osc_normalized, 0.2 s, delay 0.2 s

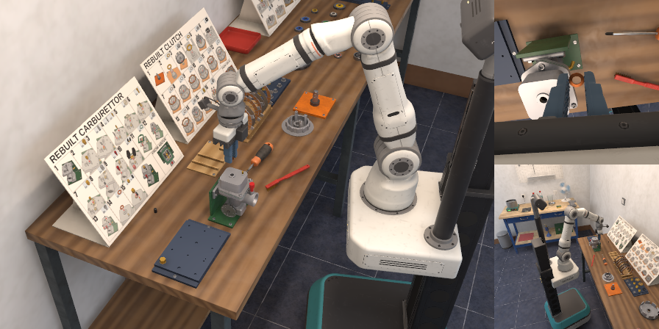R 515 65 1022, 1 -1 -100, -35 -94 0, 17. Base. Camera 287 1340 2119, 11 -75 -66, -99 -14 0

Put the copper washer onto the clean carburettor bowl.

[-0.023, 0.091, -0.010, 0.008, -0.003, 0.047, 0.76, 0.000, 0.000, 0.000]
